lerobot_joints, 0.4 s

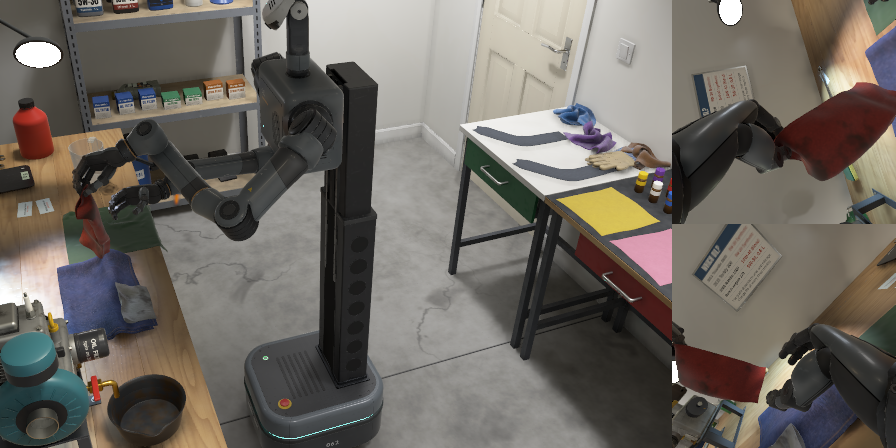R joints -15 6 -13 112 55 -16 36, 555 -110 201, 50 86 -8, 86 -51 -1, 53, tips 17 12 124, 27 81 125, 6 82 124, -16 82 121. L joints 50 31 -55 105 -2 -81 3, 652 53 375, 61 59 -53, -69 72 0, 0, tips 16 -43 121, 24 -57 125, 6 -55 124, -13 -49 121. Torso joints 785. Base. Camera 637 1774 1366, -31 -77 -56, -93 36 2
{"right_j1.pos": -15.3, "right_j2.pos": 5.8, "right_j3.pos": -12.7, "right_j4.pos": 111.8, "right_j5.pos": 55.0, "right_j6.pos": -16.4, "right_j7.pos": 35.9, "right_grip.pos": 56, "right_thumb_x.pos": 16.9, "right_thumb_y.pos": 11.6, "right_thumb_z.pos": 123.7, "right_index_x.pos": 26.7, "right_index_y.pos": 81.4, "right_index_z.pos": 124.7, "right_middle_x.pos": 5.6, "right_middle_y.pos": 81.6, "right_middle_z.pos": 124.5, "right_ring_x.pos": -15.7, "right_ring_y.pos": 81.5, "right_ring_z.pos": 120.8, "left_j1.pos": 49.8, "left_j2.pos": 30.6, "left_j3.pos": -54.8, "left_j4.pos": 105.4, "left_j5.pos": -2.4, "left_j6.pos": -81.3, "left_j7.pos": 2.9, "left_grip.pos": 0, "left_thumb_x.pos": 15.9, "left_thumb_y.pos": -43.4, "left_thumb_z.pos": 121.0, "left_index_x.pos": 24.4, "left_index_y.pos": -56.7, "left_index_z.pos": 125.0, "left_middle_x.pos": 5.6, "left_middle_y.pos": -55.1, "left_middle_z.pos": 123.9, "left_ring_x.pos": -12.8, "left_ring_y.pos": -49.4, "left_ring_z.pos": 121.0, "t1.pos": 785.1, "forward.pos": 0.0, "left.pos": 0.0, "turn_left.pos": 0.0}

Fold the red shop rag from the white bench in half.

{"right_j1.pos": -6.5, "right_j2.pos": 24.4, "right_j3.pos": -15.1, "right_j4.pos": 107.5, "right_j5.pos": 84.2, "right_j6.pos": -15.9, "right_j7.pos": 25.7, "right_grip.pos": 57, "right_thumb_x.pos": 17.0, "right_thumb_y.pos": 10.5, "right_thumb_z.pos": 123.7, "right_index_x.pos": 26.6, "right_index_y.pos": 82.1, "right_index_z.pos": 124.7, "right_middle_x.pos": 5.6, "right_middle_y.pos": 82.4, "right_middle_z.pos": 124.5, "right_ring_x.pos": -15.6, "right_ring_y.pos": 82.3, "right_ring_z.pos": 120.8, "left_j1.pos": 47.9, "left_j2.pos": 33.6, "left_j3.pos": -54.0, "left_j4.pos": 110.8, "left_j5.pos": -0.6, "left_j6.pos": -79.0, "left_j7.pos": 0.4, "left_grip.pos": 0, "left_thumb_x.pos": 21.4, "left_thumb_y.pos": -71.4, "left_thumb_z.pos": 105.9, "left_index_x.pos": 22.4, "left_index_y.pos": -34.1, "left_index_z.pos": 114.1, "left_middle_x.pos": 5.6, "left_middle_y.pos": -45.1, "left_middle_z.pos": 119.0, "left_ring_x.pos": -12.8, "left_ring_y.pos": -49.4, "left_ring_z.pos": 121.0, "t1.pos": 784.7, "forward.pos": 0.0, "left.pos": 0.0, "turn_left.pos": 0.0}
